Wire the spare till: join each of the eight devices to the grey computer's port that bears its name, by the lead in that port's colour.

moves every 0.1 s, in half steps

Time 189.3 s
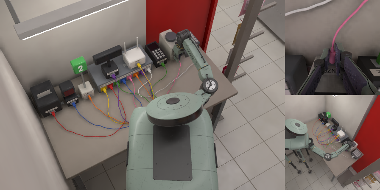C558 R558934597495599510414500450011e594895510

hold
hold
R501496499499500501511
hold
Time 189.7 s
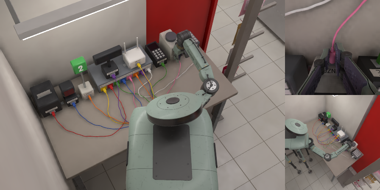C558 R558934597494599510413500450013e594895509

R501498499
hold
R500498497
R503480492
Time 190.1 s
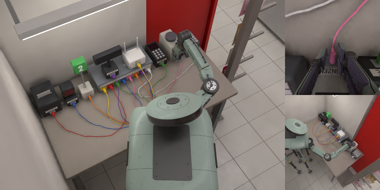C558 R558933596494599510413500450022e594895509

R509462483
R518446464
R529440443
R540442428e541468438
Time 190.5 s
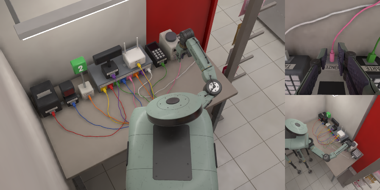C558 R561924589494599511413500450022e598891504

R543444420e543450420
R543442420e537448419
R540438425500500500537e528460430
R531448442e519476450
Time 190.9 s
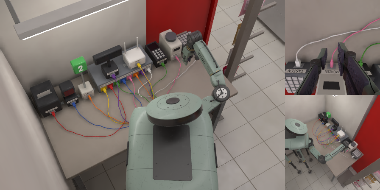C558 R570911574494599511413501450023e606882488

R523460457
R511478479
R505494493
hold
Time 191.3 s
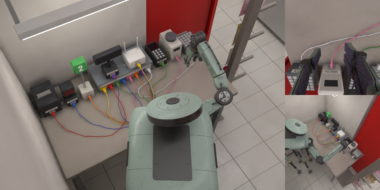C558 R573906568494599511413501450055e608880484

hold
hold
hold
hold
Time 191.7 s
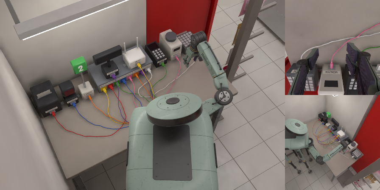C558 R573906568494599511413500450059e608880484

hold
hold
hold
hold
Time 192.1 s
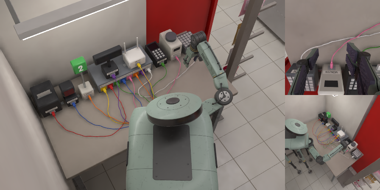C558 R573906568494599511413500450059e608880484

done
